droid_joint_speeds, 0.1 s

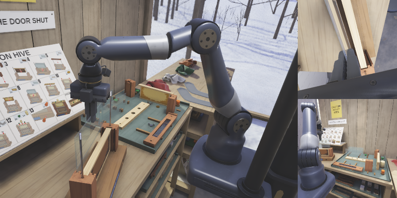R joints -39 39 56 1 85 109, 478 341 273, -1 2 -100, -94 -34 0, 3. Torso joints 556. Base. Camera 80 797 639, 36 -83 -43, -89 -44 9

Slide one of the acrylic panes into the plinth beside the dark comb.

[0.00, 0.02, 0.02, 0.00, -0.04, 0.00, 1.00, 0.000, 0.000, 0.000, 0.00]
